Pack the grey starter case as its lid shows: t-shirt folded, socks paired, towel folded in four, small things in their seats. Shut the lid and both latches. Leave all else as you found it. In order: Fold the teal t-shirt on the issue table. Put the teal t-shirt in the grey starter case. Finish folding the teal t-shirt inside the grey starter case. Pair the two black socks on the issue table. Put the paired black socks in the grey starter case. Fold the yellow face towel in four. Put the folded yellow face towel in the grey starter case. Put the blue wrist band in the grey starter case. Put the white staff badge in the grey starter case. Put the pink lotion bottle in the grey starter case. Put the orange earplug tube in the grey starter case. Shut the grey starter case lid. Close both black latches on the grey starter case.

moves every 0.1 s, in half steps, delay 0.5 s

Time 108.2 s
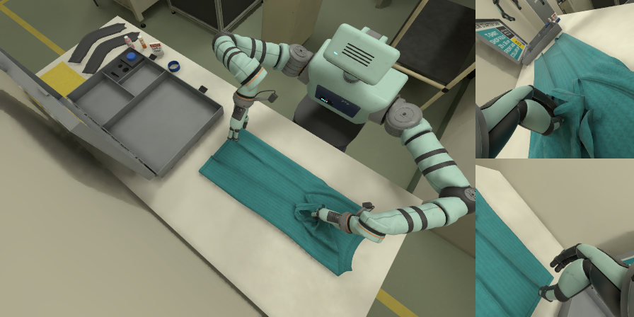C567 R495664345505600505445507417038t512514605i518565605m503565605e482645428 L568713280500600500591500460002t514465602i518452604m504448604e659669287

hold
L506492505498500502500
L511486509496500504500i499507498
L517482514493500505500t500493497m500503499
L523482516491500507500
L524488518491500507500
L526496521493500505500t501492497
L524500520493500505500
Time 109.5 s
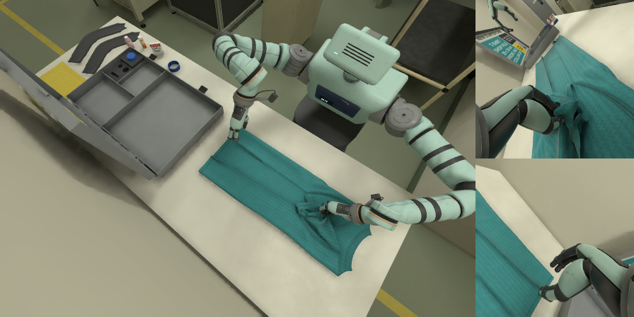C567 R495664345505600505445507417038t512514605i518565605m503565605e482645428 L574710284493599491591503460001t513465603i517452605m503450604e669666291

L505500507
hold
L502498502
hold
hold
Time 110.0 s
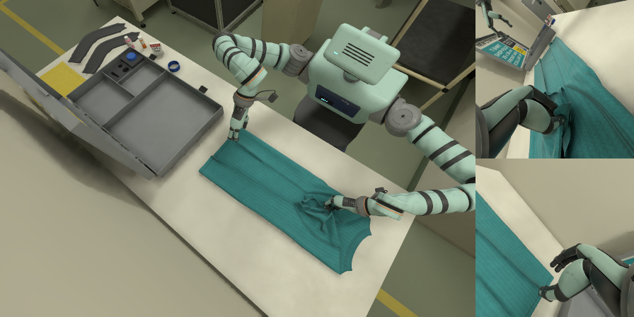C567 R495664345505600505445507417038t512514605i518565605m503565605e482645428 L580712289489598487591505460001t513465603i517452605m503450604e677663295

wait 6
L500504502496500504500
L500510504493500505500
L500512504491500505500
L500512504491500505500
hold
hold
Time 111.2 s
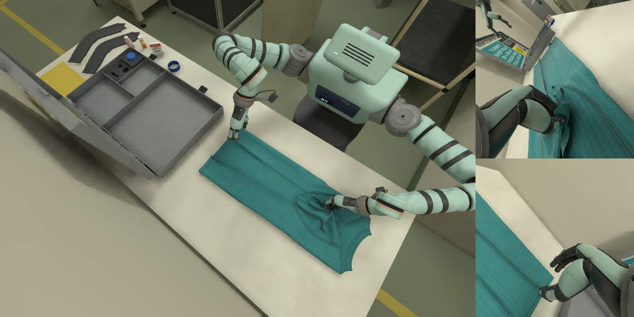C567 R495664345505600505445507417038t512514605i518565605m503565605e482645428 L580712289489599487591505460001t513465603i517452605m503450604e677663295

hold
L502498504
hold
L504496504t500496499i500505499m500502500
L504496504t500504501i500499500m500499501
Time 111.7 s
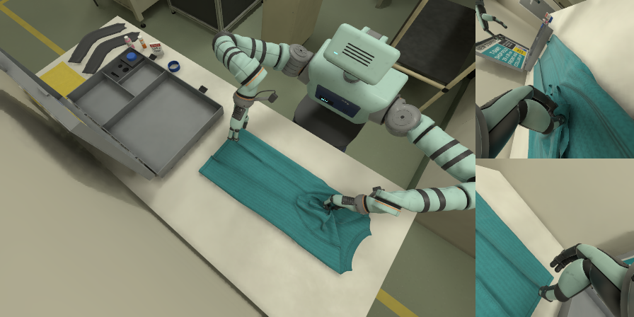C567 R495664345505600505445507417038t512514605i518565605m503565605e482645428 L580716289485597481591506459001t513465603i517452605m503450604e679664296

Lt499509502i500495501m500497501
L502496504
L503496506t500509501i500494501m500495501
Lt500504500i500498500m500499500
L504496504t500506500i500495500m500495500
L504496504t500501500i500499500m500499500
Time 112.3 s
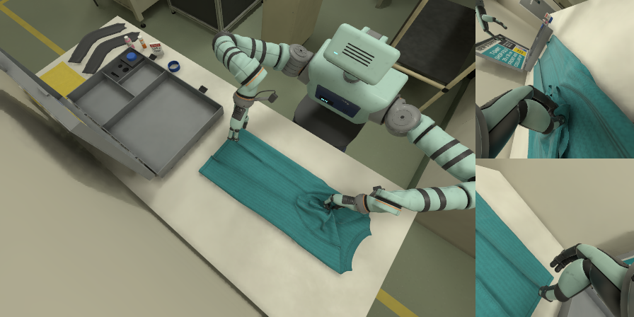C567 R495664345505600505445507417038t512514605i518565605m503565605e482645428 L580716290485597481591506459002t513466603i517452605m503450605e679664296

L504496504t500506500i500494500m500494500
L504496504t500502500i500498500m500498500
L501496506t500506500i500494500m500494500
L501496506t500501500i500499500m500499500
L504496504t500506500i500494500m500494500
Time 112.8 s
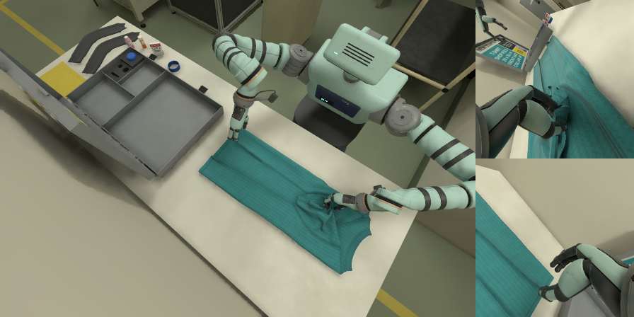C567 R495664345505600505445507417038t512514605i518565605m503565605e482645428 L581715291485597481591506459018t512476605i517445606m503445605e680663296

hold
hold
hold
hold
hold
